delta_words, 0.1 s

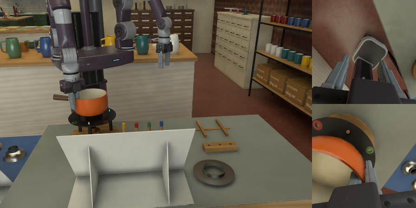R -360 445 1055, -1 100 -1, -75 -2 -66, 9. L 43 355 1434, 0 100 1, -52 0 -85, 60. Base. Camera 645, 0 38 92, 100 1 0

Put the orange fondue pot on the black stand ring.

R up 4 away 1 tipaway 2 tipright 1 close 9 L right 0 tipaway 0 B500500500
